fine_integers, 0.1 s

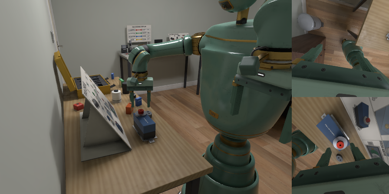R 457 -136 128, 0 1 -100, 92 -39 0, 60. L 370 347 275, 0 0 -100, 0 -100 0, 110. Base. Camera 716 576 476, -34 -86 -38, -93 38 -1
45668,-13577,12812,-26165,-17275,-142,6019,36955,34711,27459,-31414,-23,3,11000,0,0,0

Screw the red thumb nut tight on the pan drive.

45312,-13862,16766,-26154,-17283,-120,6019,36939,34718,27466,-31414,-22,-7,11000,-6,19,2
